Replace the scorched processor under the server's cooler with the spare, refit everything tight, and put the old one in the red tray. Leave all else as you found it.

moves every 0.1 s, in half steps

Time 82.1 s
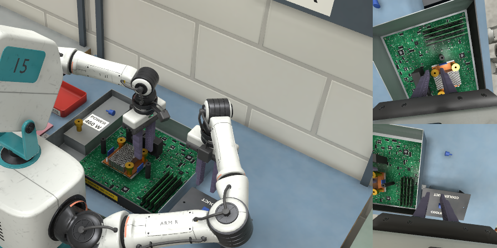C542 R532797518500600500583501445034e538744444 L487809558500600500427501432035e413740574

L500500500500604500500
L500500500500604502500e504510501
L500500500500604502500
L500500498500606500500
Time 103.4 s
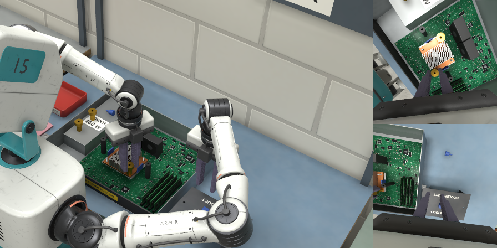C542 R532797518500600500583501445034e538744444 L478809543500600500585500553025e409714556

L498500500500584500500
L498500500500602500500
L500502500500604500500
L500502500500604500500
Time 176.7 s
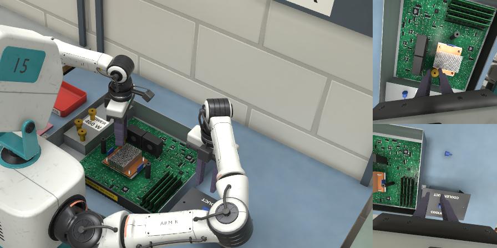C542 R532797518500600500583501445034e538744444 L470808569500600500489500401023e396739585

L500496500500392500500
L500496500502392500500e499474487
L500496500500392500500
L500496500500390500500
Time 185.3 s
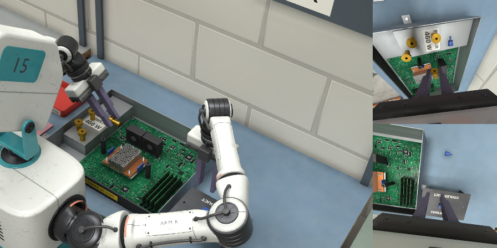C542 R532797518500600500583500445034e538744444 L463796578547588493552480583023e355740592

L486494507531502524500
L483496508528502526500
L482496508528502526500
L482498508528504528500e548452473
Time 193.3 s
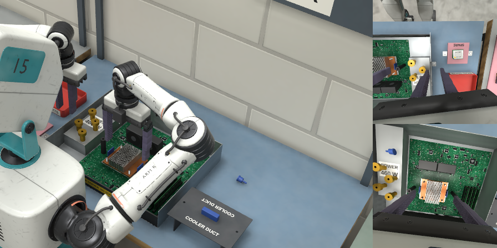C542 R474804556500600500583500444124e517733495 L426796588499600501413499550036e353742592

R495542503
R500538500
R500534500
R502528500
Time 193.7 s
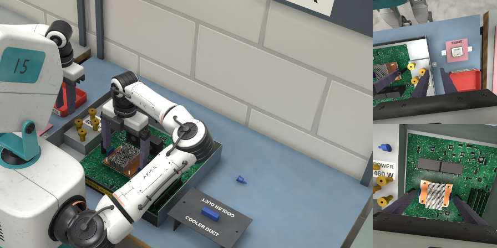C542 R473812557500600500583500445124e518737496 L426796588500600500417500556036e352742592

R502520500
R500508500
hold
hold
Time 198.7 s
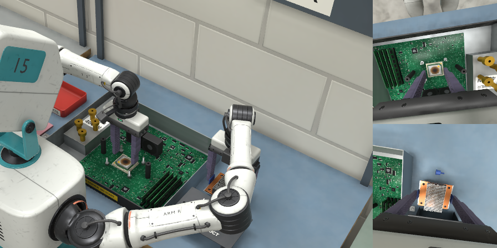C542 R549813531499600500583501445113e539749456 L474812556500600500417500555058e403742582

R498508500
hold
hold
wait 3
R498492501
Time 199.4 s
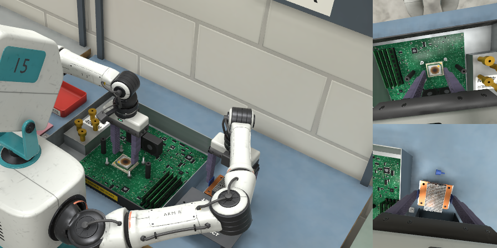C542 R549815531499600500583501445113e539749456 L474812556500600500417500555058e403742583

hold
hold
hold
L498508500500502500500
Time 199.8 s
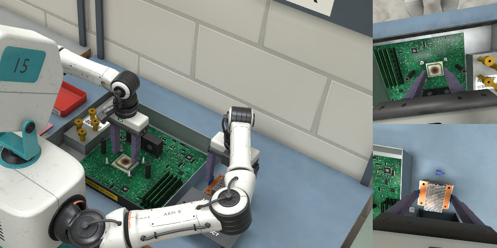C542 R549814531499600500583501445113e539749456 L474812556500600500417500556058e403742583

L498518500
L500522500
L500522500
L498518500
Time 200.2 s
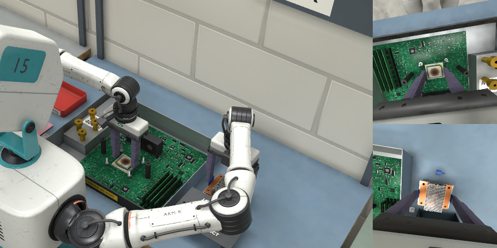C542 R549814531499600500583501445113e539749456 L474817556500600500417500556058e404744583

L498512500
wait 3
L500500500500500500460
L500500500500500500460
L500500500500500500460
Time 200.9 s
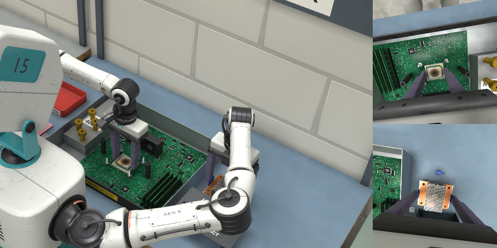C542 R549814531499600500583501445113e539749456 L473818556500600500417500556058e404745583

hold
L500500500500500500460
L500500500500500500490
L500500500500500500490
L498500500500500500490
hold
hold
L500500500
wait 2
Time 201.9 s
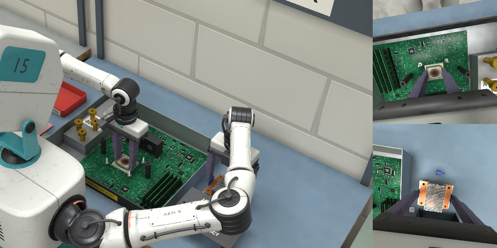C542 R549814531499600500583501445113e539749456 L474818556500600500417500556045e404745583

L500494500
L500490500
L500484500
L498478500
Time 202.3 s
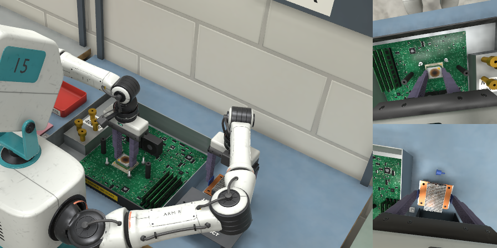C542 R549814531499600500583501445113e539749456 L474816556500600500417500556045e404744583

L498472500
L500466500
L500462500
L498460500
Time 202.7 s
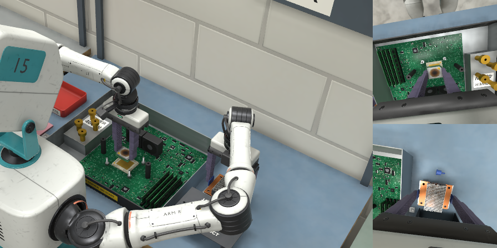C542 R549814531499600500583501445113e539749456 L474808556500600500417500556045e403741582

L490450508
L480442522e473470499
L462458544
L443482562
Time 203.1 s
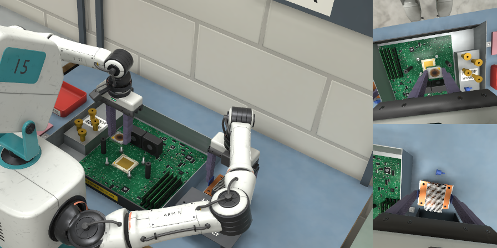C542 R549814531499600500583501445113e539750456 L467798564500600500417500556045e397736583

L434496572
L434498574
R500496498 L434500572
L434500572e429508519
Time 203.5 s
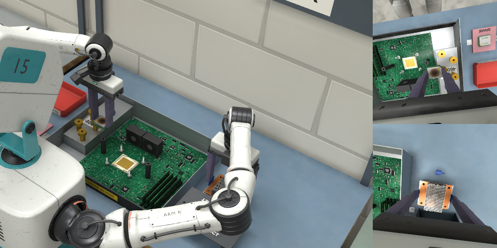C542 R549814531499600500583501445113e539750456 L453798580500600500417500556045e380739590

L434500572e431508513
L434500572e433512510
L434500572e436512506
L434498572
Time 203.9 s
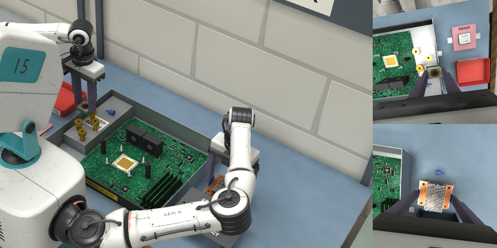C542 R549814531499600500583501445113e539750456 L438798596500600499417500556045e365741593

L434498572
L434500574
L434500574
L434500572
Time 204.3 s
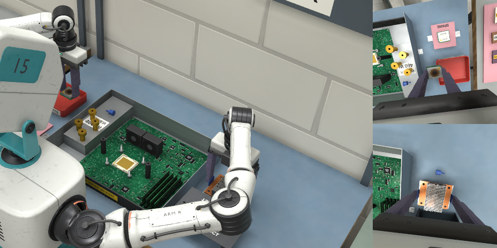C542 R549814531499600500583501445113e539749456 L423798613500600499417500556045e353745593

L436504570
L439510567e470510496
L457530549e476514498
L474546528e482518499
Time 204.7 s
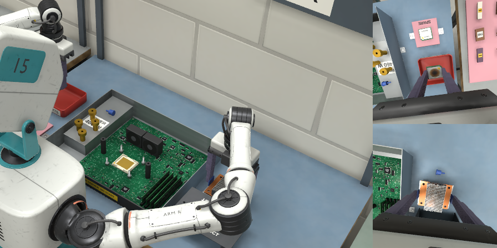C542 R549814531499600500583501445113e539749456 L412803625500600499417500556045e346748593

L489548512e489518501
L497536503e492512500
L500518500
L500506498
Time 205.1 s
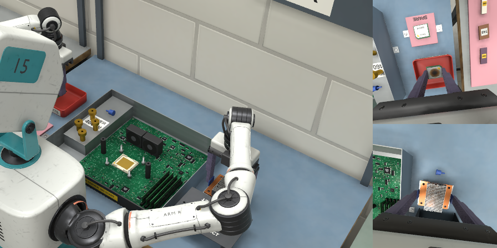C542 R549814531499600500583501445113e539749456 L411810626500600500417500556045e345751593

hold
hold
L500514500
L500528500
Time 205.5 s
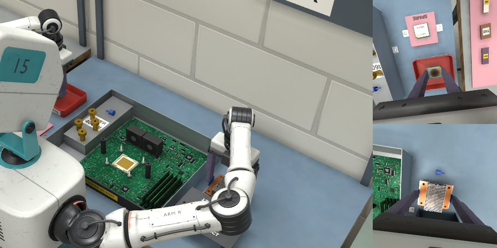C542 R549814531499600500583501445113e539749456 L412812626500600500417500556045e345752593

L498534500
L498532500
L500526500
L500522500
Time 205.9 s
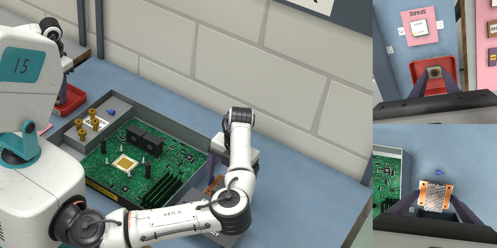C542 R549814531499600500583501445113e539749456 L411818626500600500417500556045e344754593

L500516500
L498510500
L498504500
L500502500
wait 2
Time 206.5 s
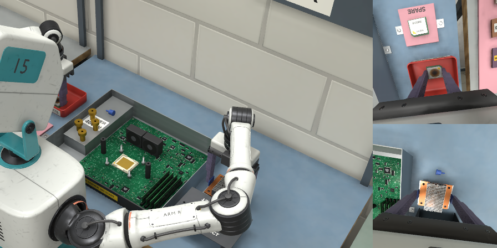C542 R549814531499600500583501445113e539749456 L411821626500600500417500556045e344755593

L500500500500500500513
hold
hold
hold
hold
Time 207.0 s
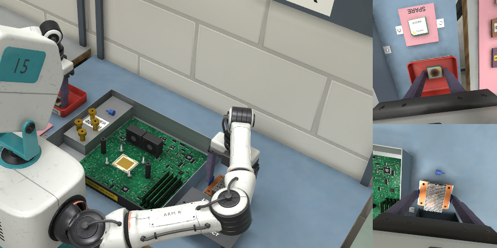C542 R549814531499600500583501445113e539749456 L411821626500600500417500556058e344755593

hold
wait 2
L498486500
L498470500
L500464500
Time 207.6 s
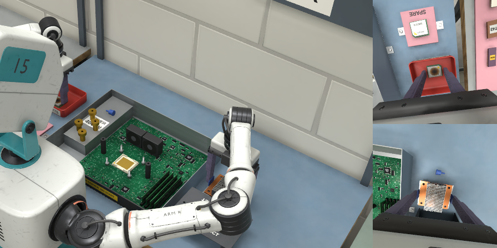C542 R549814531499600500583501445113e539749456 L411816626500600500417500556058e344754593

L499466496
L487470472
L477476446500498500500
L467486429
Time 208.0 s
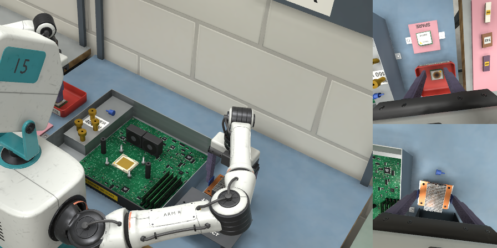C542 R549814531499600500583501445113e539749456 L408811618500600500417500555058e340753592

L463496418500498500500e442504477
L460500413498496500500e443500473
L462502416e449506474
L468502432498498500500
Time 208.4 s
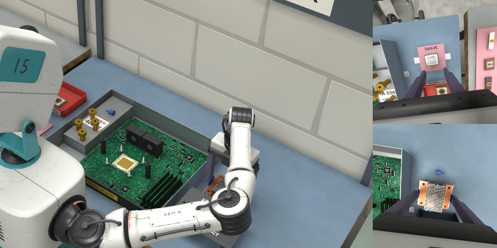C542 R549814531499600500583501445113e539749456 L400810600500600501416500554058e327754586

L476504448
L484510465498496501500
L491514479
L496512491
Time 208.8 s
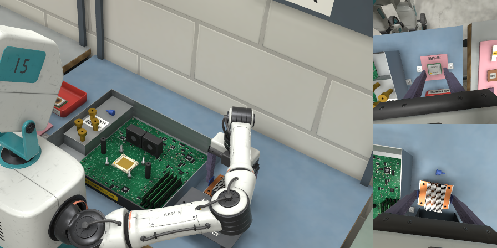C542 R549814531499600500583501445113e539749456 L397813594500600500415500552058e323756584

hold
hold
hold
L500510500
L502522500500502500500
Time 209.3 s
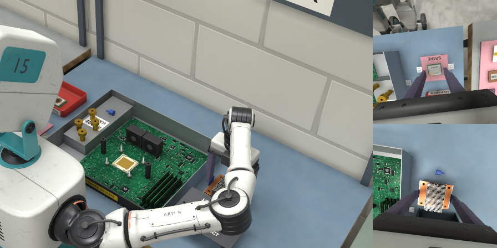C542 R549814531499600500583501445113e539749456 L397814594500600500415500552058e323756584

L502524500
L500520500
L498516501
L500512500
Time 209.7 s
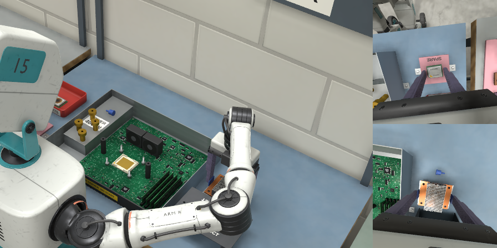C542 R549814531499600500583501445113e539749456 L397819594500600500415500553058e323758584

L500506500
L500502500
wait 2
L500500500500500500460
L500500500500500500460
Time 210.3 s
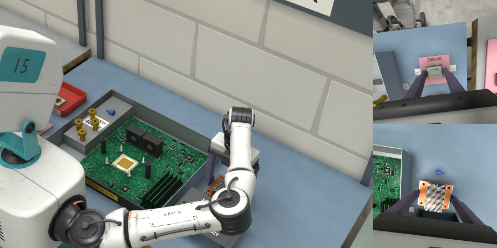C542 R549814531499600500583501445113e539749456 L397819594500600500415500553058e323758584

L498500500500500500460
hold
L500500500500500500460
L500500500500500500490
L500500500500500500490
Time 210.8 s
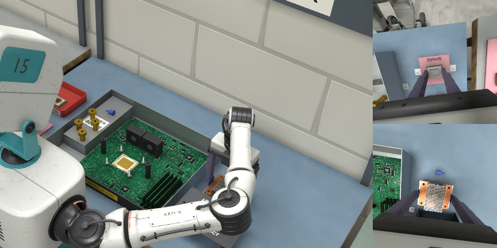C542 R549814531499600500583501445113e539749456 L397819594500600500415500553045e323758584

L498500500500500498490
hold
L500500500500500500500
hold
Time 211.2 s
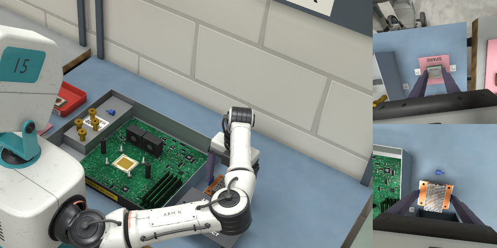C542 R549814531499600500583501445113e539749456 L397819594500600500415500553045e322758584

hold
hold
L498490500
L498480500
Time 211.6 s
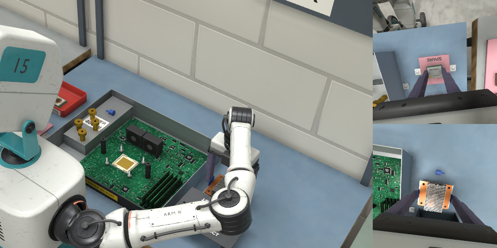C542 R549814531499600500583501445113e539749456 L397819594500600500415500553045e322758584

L500472500
L500464500500496500500
L500446498500472500500
L505432497500446500500e515472504
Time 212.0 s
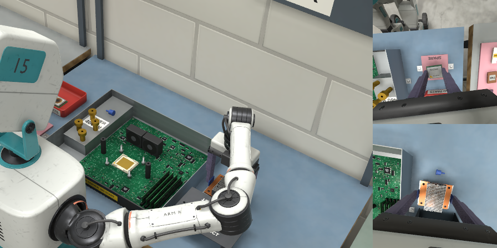C542 R549814531499600500583501445113e539749456 L397810594500600500411500545045e323756584

L521434489500434500500e527464509
L538446481500434500500e540456512
L555468473500434500500e551460517
L566486467498432500500e559466519
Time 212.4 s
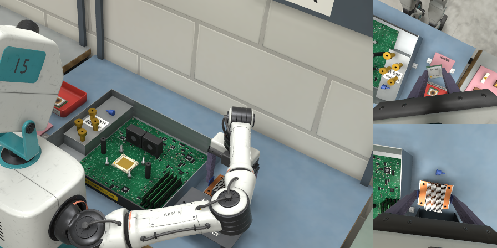C542 R549814531499600500583501445113e539749456 L405798590500600501400500495045e331747586

L569496466498432500500e561468518
L568498468500434498500e562470514
L569500466500434498500e563470510
L569502466500432498500e567468505
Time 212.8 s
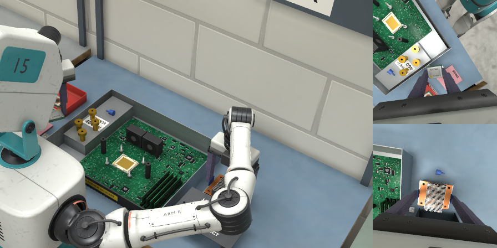C542 R549814531500600500583501445113e539749456 L420798582499600500415499447045e346740590

L571500467500432498500e568468501
L571498467499434498500e569468497
L569498466499434498500
L569500466500432498500
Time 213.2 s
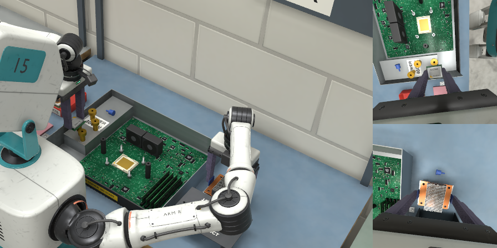C542 R549814531500600500583501445113e539749456 L436798575500600500453499412045e362732589

L569500466500432498500
L568498468500434498500
L568498468500434498500
L569500466500432498500e568474468
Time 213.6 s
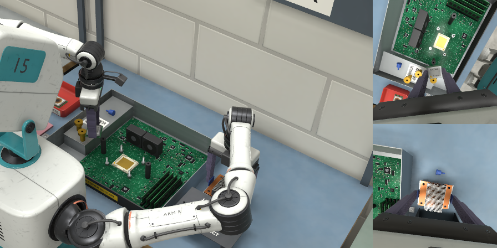C542 R549814531500600500583501445113e539749456 L452798567500600500503500400045e379727585

L569500466500432500500e569474464
L569500466500434500500e567482464
L568506468500434498500e565488463
L561516470500434498500
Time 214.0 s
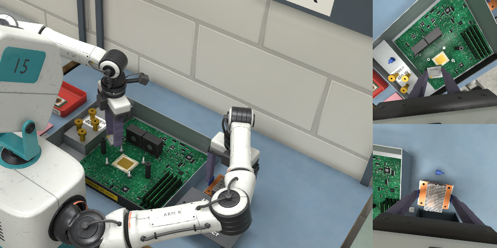C542 R549814531499600500583501445113e539749456 L467799560499600500552500415045e394723576

L543536478500434498500
L524552488500438498500
L509546496500462498500
L500534500
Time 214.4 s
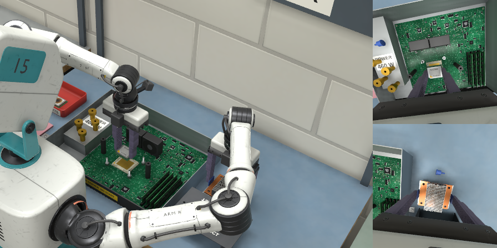C542 R549814531499600500583501445113e539749456 L474808556500600500582500443045e402724573

L498526500500498500500
L498524500
L498514500
hold
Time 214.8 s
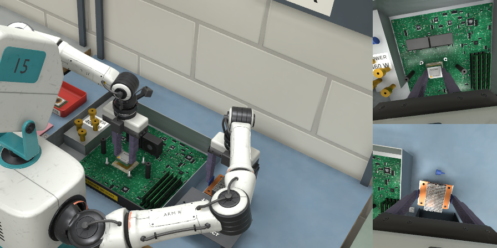C542 R549814531499600500583501445113e539749456 L473813556500600500583500444045e403726574

hold
hold
L500500500
L498504500500500502500
L496514499498502508500
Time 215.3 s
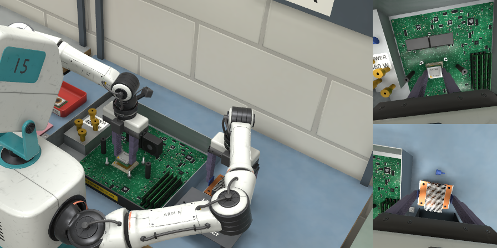C542 R549814531499600500583501445113e539749456 L473814556498600500583501444045e403726574

L496518499497502512500
L498514500497500512500
L500510500500500508500
L500506500
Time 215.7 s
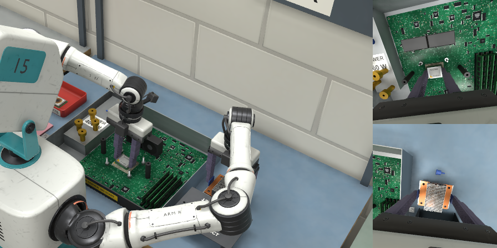C542 R549814531499600500583501445113e539749456 L473817556491600498582507443045e408730573

L500504500
L502502500
L506502501
L508500502
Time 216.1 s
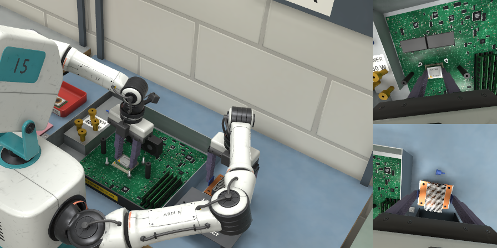C542 R549814531499600500583501445113e539749456 L474817556490600498582507443045e409730572

hold
hold
L502502500499500496500
L500502500500500492500
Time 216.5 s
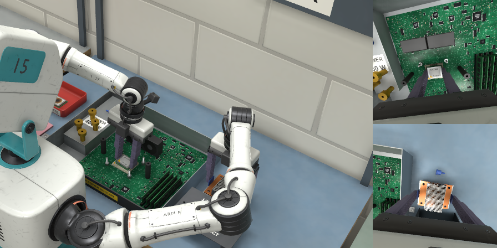C542 R549814531499600500583501445113e539749456 L474817556492600498582506444045e409730572

L500504500502500490500
L500504500502500490500
L500504500501500490500
L498504500
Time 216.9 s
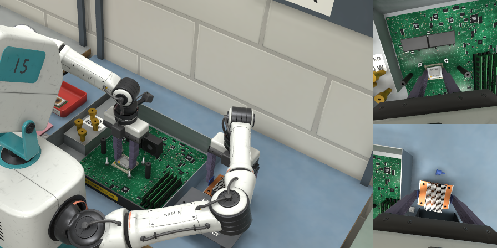C542 R549814531499600500583501445113e539749456 L474818556500600500583500444045e405728574

L498504500500500498500
hold
hold
L500500500
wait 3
L500500500500500500513
hold
hold
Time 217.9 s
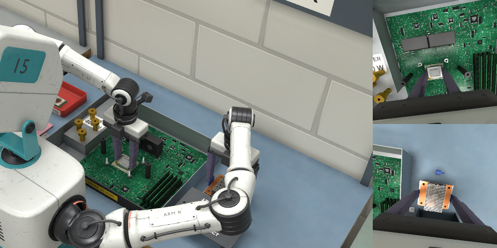C542 R549814531499600500583501445113e539749456 L474818556500600500583500444045e404728574

hold
hold
hold
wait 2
R498476500 L498486500
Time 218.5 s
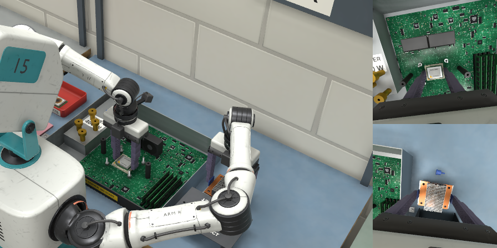C542 R549814531499600500583501445113e539749456 L474818556500600500583500444058e404728574

R498456500 L498472500
R500446502 L498466500
R500448502 L498464500500506500500
R491438502 L500448502500538500500
